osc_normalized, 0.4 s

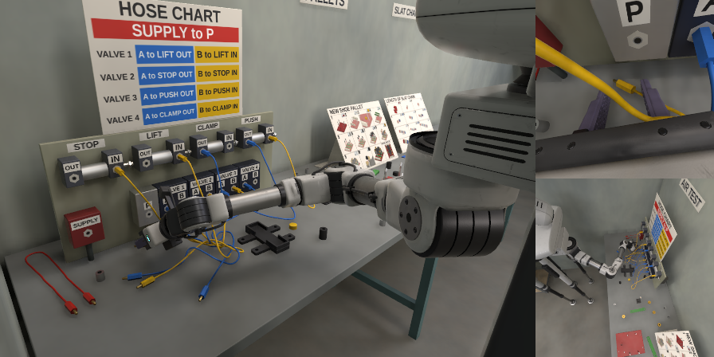R 864 178 31, 79 17 -59, 20 -98 -1, 44. Base. Camera 100 467 504, 69 -63 -36, -67 -74 2

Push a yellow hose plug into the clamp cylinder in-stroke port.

[0.097, 0.019, -0.081, 0.001, 0.002, 0.018, 0.19, 0.000, 0.000, 0.000]
